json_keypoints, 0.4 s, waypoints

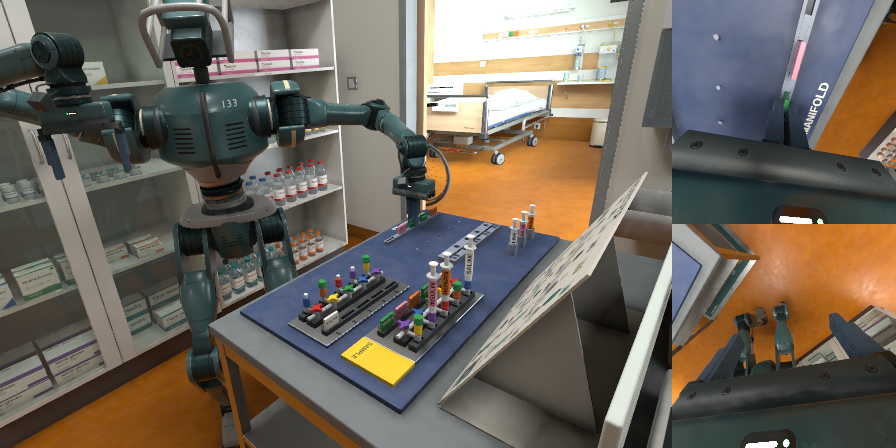R 361 -208 312, 0 0 -100, 0 -100 0, 110. L 224 518 42, -1 0 -100, -83 -55 1, 4. Base. Camera 1207 87 465, -91 19 -37, 23 97 -7
{"right": {"points": [361.1, -207.8, 432.2, 361.1, -142.8, 312.2, 361.1, -272.8, 312.2]}, "left": {"points": [224.9, 518.5, 161.7, 214.4, 511.7, 41.7, 234.1, 524.8, 41.6]}, "base": [0.0, 0.0, 0.000]}

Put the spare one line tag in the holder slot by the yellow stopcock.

{"right": {"points": [361.1, -207.9, 432.2, 361.1, -142.9, 312.2, 361.1, -272.9, 312.2]}, "left": {"points": [238.2, 506.9, 205.7, 228.6, 502.3, 85.8, 246.7, 511.0, 85.7]}, "base": [-0.2, 0.1, 0.000]}
